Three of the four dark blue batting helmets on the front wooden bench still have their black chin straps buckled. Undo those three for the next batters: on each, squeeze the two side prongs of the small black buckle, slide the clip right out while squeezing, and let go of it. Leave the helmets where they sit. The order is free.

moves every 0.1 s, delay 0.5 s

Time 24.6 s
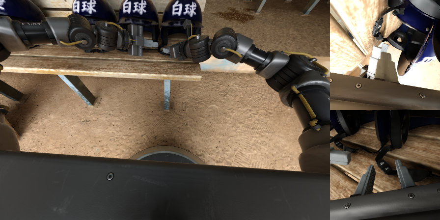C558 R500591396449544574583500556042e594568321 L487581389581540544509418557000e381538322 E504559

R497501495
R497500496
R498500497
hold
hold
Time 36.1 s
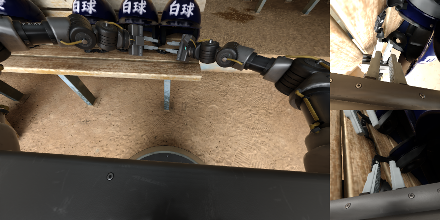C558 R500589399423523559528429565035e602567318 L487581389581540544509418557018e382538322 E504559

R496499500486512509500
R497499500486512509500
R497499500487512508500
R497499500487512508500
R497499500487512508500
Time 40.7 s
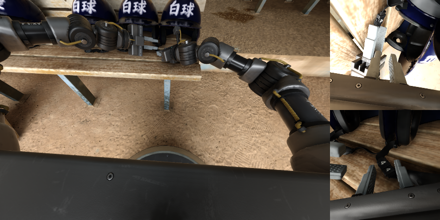C558 R492597400450544574583500556038e586573323 L487581389581540544509418557018e382538322 E504559

hold
hold
hold
hold
hold
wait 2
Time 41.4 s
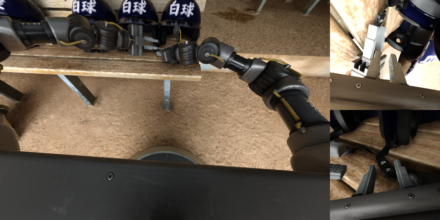C558 R492597400450544575583500556027e586573323 L487581389581540544509418557018e382538322 E504559

hold
R498500498500497500510
R497500496500493500505
R497500495500491500500
R498499496500492500500
R498499497500495500500
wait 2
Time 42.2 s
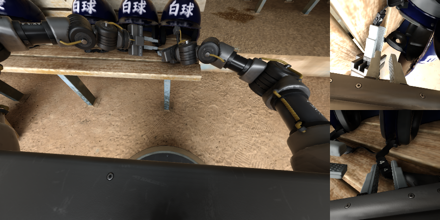C558 R491597399446544572580500560035e587573322 L487581389581540544509418557018e382538322 E504559

hold
hold
hold
R500500499500500500470
hold
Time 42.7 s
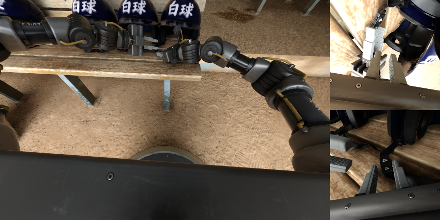C558 R491597398441544568576500566030e588573322 L487581389581540544509418557018e381538322 E504559

hold
hold
hold
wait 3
R501498500503497498500
R502496501506494495500
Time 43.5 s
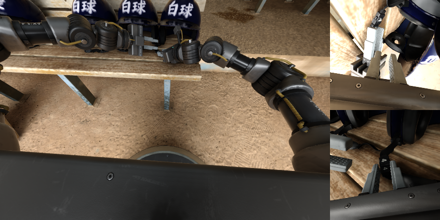C558 R491597398441544568576500565022e589573322 L487581389581540544509418557018e381538322 E504559

R504494501509491492500
R505493500511489490500
R506493500512489490500
R506494501512489491500
R505495501513489492500
R505495500515489493500
R505495500516489494500
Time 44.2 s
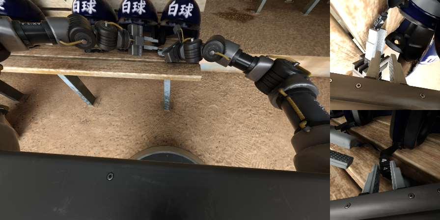C558 R492595398439542567569487572022e590571322 L487581389581540544509418557018e382538322 E504559

R505496500515489494500
R505496501515490494500
R506496501515490494500
R505496500515489494500
R505496500515489494500
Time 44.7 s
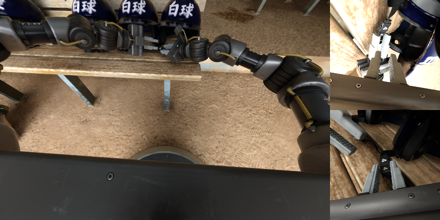C559 R495592398432536564550459577022e595567321 L487581389581540544509418557018e382538322 E504559

R505496500515490494500
R505496500515490494500 L501500501
R504497499513491494500 L507505508
R504498499510493496500 L513511515
R502500500505496498500 L516515518
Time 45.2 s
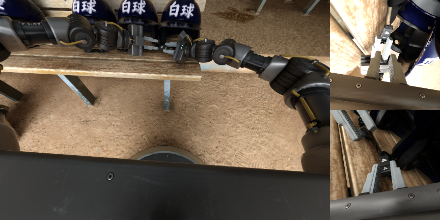C559 R498590399423527558527432568022e600567319 L487581389581540544509418557018e382538322 E504559

R501500500502498499500 L514514517
L510511514
L506508510
L502505507
L500502504
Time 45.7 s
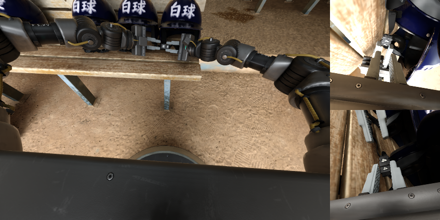C558 R500589399418523552512418556022e602566318 L492585394581540543510418557018e387540326 E504559

L500501503
hold
L500501500500500501500
hold
hold
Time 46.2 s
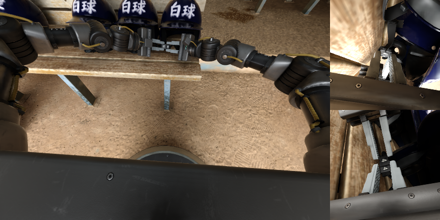C559 R500589399418524552512418556022e602565318 L495589399581539543509418557018e392543329 E504559

hold
L501499499500500500511
L502498498
L504499497
R500500500 L505500498
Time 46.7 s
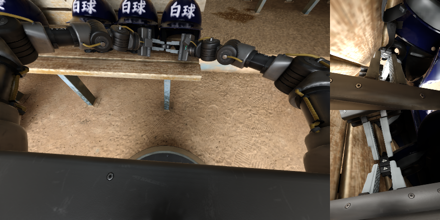C558 R500589399418524552511418556022e602565319 L495589399581540543510418557018e392543329 E504559

L505501500
L503501502
L502502503
L501502503
hold
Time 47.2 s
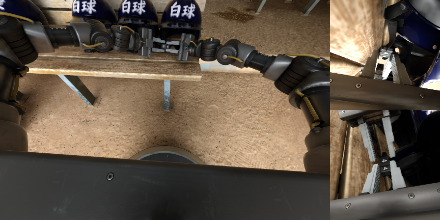C558 R500589398418523552512418556022e602565319 L496589398581540544510418557029e393543329 E504559

hold
hold
hold
L499499500
hold
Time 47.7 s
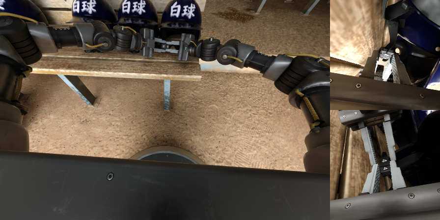C558 R500589399418523552512418556022e602565319 L497590399581540543510418557029e394544330 E504559

hold
hold
L500500500500500500471
hold
hold
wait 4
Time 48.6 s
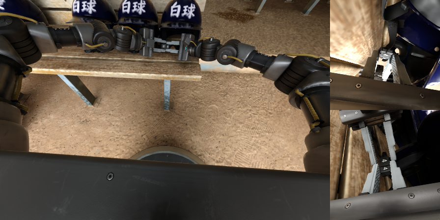C558 R500589398418524552512418556022e602565319 L497589399581540543510418557023e394544330 E504559

hold
R504499499
R508499498
R511499498
R512500499
R513500499
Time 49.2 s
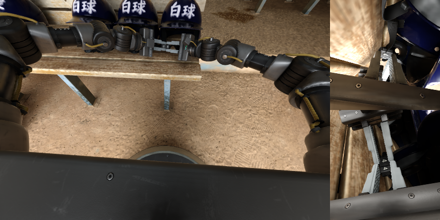C558 R500589399418524552512418556022e602565319 L497589399581540543510418557018e394544330 E504559

R514500499
hold
L492500503
hold
hold
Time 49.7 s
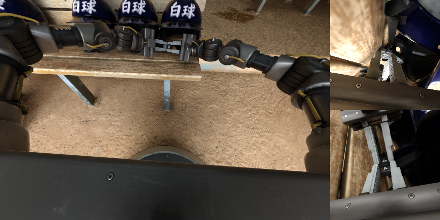C558 R501589398417523551511418556022e603565318 L498589398582539542510418557018e395544330 E504559

R503501502
R498501503
R498500502
hold
hold
hold
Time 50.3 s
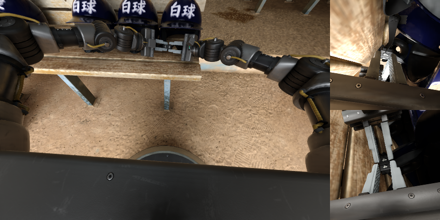C558 R503589397417523550511418556022e604565317 L499589399582539542510418557018e395544330 E504559

R498500501
R494500502
R494500502
hold
hold
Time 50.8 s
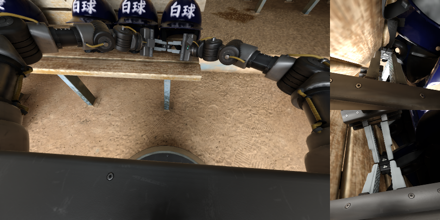C558 R501589398417523551511418556022e604565318 L497589399581540543510418557018e394544330 E504559

R503500499
R507500498
R511500498
R513500499
R513500499
